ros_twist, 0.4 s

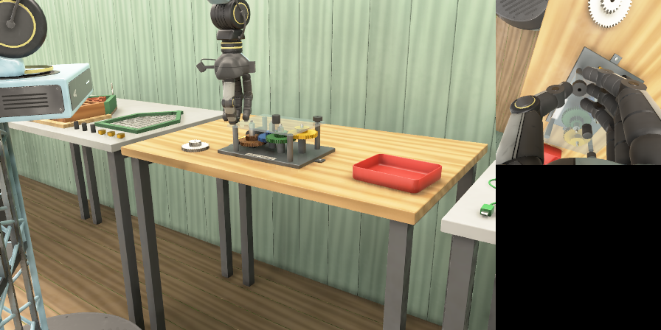R 556 208 121, -1 0 -100, 41 91 0, 22, tips 0 -22 175, 30 14 176, 0 23 178, -30 15 176. Base. Camera 354 -1091 387, 17 94 -30, 98 -19 -3

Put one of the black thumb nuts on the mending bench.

twist: {linear: {x: 0.002, y: -0.001, z: 0.000}, angular: {x: 0.01, y: 0.01, z: 1.92}}
gripper: {position: 0.007}
thumb: {thumb_x: 0.000, thumb_y: 0.000, thumb_z: 0.000}
index: {index_x: 0.000, index_y: 0.000, index_z: 0.000}
middle: {middle_x: 0.000, middle_y: -0.003, middle_z: -0.001}
ring: {ring_x: 0.000, ring_y: 0.000, ring_z: 0.000}
cmd_vel: {linear: {x: 0.000, y: 0.000}, angular: {z: 0.000}}
